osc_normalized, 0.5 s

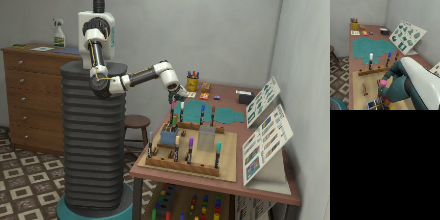R 433 -274 234, -22 44 -87, 73 66 15, 3, tips 15 35 124, 15 61 125, 6 45 63, -10 43 56, -22 42 51. Base. Camera 411 -1879 731, -1 95 -32, 100 3 7

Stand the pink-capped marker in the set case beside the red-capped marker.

[0.010, 0.015, -0.266, 0.000, 0.000, 0.000, 1.00, 0.000, -0.018, 0.007, 0.000, 0.015, 0.002, 0.000, 0.000, 0.000, 0.000, 0.000, 0.000, 0.000, 0.000, 0.000, 0.000, 0.000, 0.000]
